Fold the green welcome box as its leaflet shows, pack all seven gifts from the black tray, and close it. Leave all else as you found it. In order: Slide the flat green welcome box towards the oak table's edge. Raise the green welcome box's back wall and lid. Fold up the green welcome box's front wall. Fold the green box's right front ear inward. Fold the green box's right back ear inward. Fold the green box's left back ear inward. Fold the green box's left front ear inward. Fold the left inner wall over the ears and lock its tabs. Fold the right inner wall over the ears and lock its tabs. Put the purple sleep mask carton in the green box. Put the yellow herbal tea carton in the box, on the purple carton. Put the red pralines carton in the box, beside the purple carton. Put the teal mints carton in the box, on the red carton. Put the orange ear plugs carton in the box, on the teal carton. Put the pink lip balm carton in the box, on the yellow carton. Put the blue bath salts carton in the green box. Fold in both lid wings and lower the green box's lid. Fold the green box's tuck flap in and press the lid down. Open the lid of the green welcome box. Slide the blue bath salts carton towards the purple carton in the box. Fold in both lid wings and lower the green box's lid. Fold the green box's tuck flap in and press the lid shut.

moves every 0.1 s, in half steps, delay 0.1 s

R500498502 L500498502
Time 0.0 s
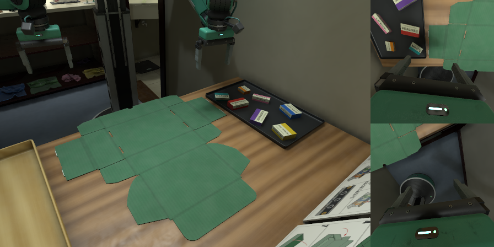C536 R395589429501600501411501455110e305539457 L529590450500600500411500455110e534571536

R503498504
R507500505502502498500
R514502510505508493500
R523506512508512488500
R532508519509516484500e504508501
R540510521514522479500e504508501
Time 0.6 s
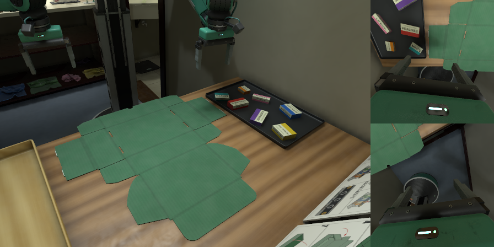C536 R399590431507600505408508461110e306540457 L529590450500600500411500455110e534570536

R549510525520528476500e504512501
R558508528524536473500e507518503
R564504529529540470500e505518505
R573500529535546467500e505520507
R578492526541554466500e506522509
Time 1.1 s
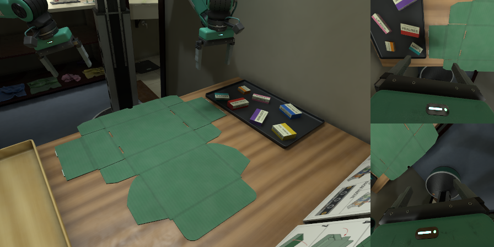C536 R413592437533592519406535495110e307544458 L529590450500600500411500455110e534571536

R581486522548560465500e506526511
R584478513556566463500e506528511
R582472501563570464500e505528513
R577466486571574465500e505530515
R570464469579578463500e505532517
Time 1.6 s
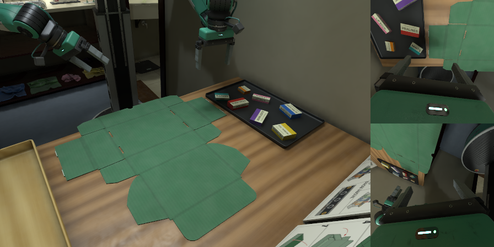C536 R434587440573563527438544564110e308550461 L529590450500600500411500455110e534570536

R556466449585580464500e506532519
R542470429591584465500e506534521
R527478414597584462500e506536523
R513484404596582460500e510536521
R508482401592580457500e515536517
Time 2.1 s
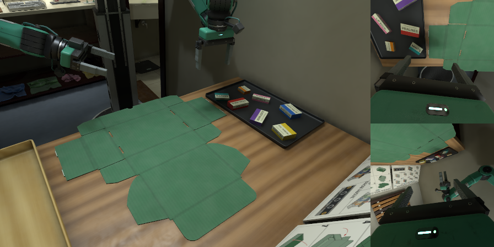C536 R446580422597522496508479597110e309558467 L529590450500600500411500455110e534571536

R508474411579572455500e525536512
R513466426569566455500e534538506
R516464442561560456500e543536502
R516474454562558462500e549536499
R510486466561554466500e550534497
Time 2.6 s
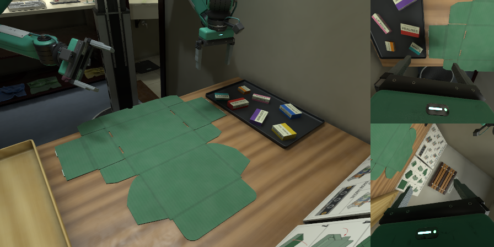C536 R448574401585504448532417546110e317567468 L529590450500600500411500455110e534570536

R506508477564550472500
R501522486569550475500
R497532496573546478500
R497540507576544480500
R497544515578544480500
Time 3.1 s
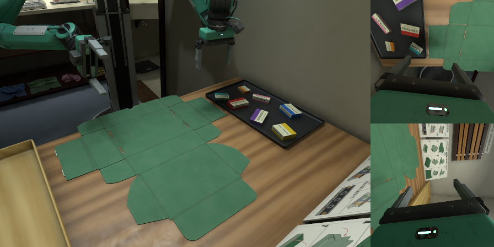C536 R449579397559529425515404475110e330574467 L530590450500600500411500455110e534571536

R494544521578544482500
R484544523576548482500e555520498
R473544519572552483500
R461544511566558484500
R451546509563564486500
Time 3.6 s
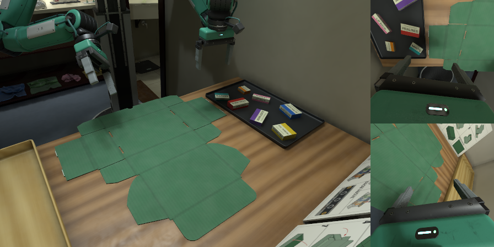C536 R445591401537569438476443422110e343581469 L530590450500600500411500455110e534571536

R445544510557566490500
R445540512551566491500
R450538517546562494500
R455534520540554497500
R462528523534546498500
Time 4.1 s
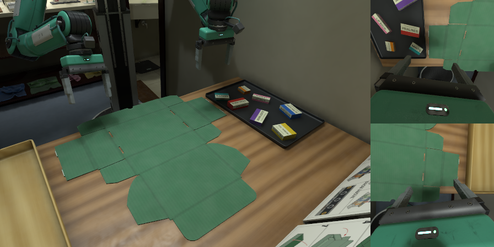C536 R432602404516592463428485432110e352587474 L530590450500600500411500455110e534571536

R470522524530540499500
R476518523525532502500
R481514518519524503500
R486508515513516502500
R492504510508510501500
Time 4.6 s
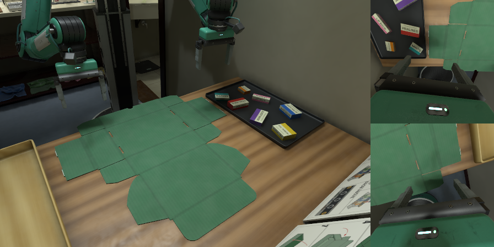C536 R425608409508598482411499454110e356589477 L530590450500600500411500455110e534571536

R495502505504506499500
hold
hold
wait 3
R499496504
R499494504
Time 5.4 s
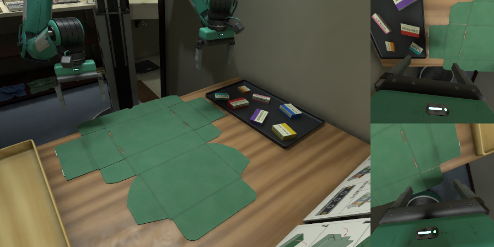C536 R424609410508598484409500458110e357589478 L530590450500600500411500455110e534571536

hold
hold
hold
B501499501
B507493504
B516485508
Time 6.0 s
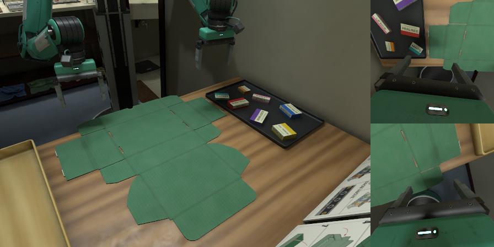C536 R425608410508598484409500458110e356589476 L530590450500600500411500455110e534571535

B525476513
B533468517
B541462521
B545458523
B547456524
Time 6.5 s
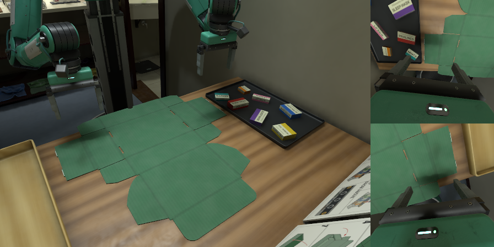C536 R428608389509598485412500452110e356589449 L530590436500600500413500450110e529570519

B547456525
B546457524
B542460521
B536466518
B529473515
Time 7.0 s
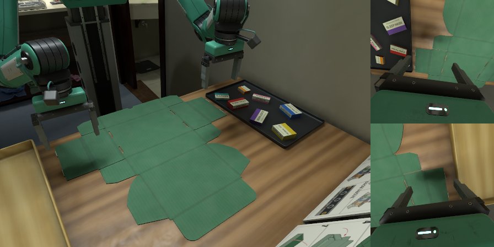C536 R434608360510599486416500445110e358589415 L533590414500600501418500443110e525571499

B521480511
B511490506
hold
hold
hold
